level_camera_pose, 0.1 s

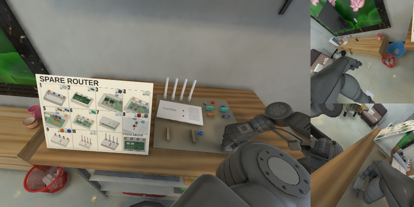R 354 502 259, 0 100 0, -100 0 -10, 17, tips 15 24 124, 15 68 125, 7 45 63, -10 43 56, -22 42 51. L -485 207 -152, 0 100 0, 76 0 -65, 96, tips 15 12 123, 21 -106 124, 4 -106 125, -13 -107 122, -28 -104 102. Base. Head -39 40. Camera 534, 5 70 71, 100 -7 0
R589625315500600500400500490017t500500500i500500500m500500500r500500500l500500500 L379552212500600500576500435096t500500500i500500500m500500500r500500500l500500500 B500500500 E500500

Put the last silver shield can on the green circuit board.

R585616317500600500400500492002t501514496i502486496
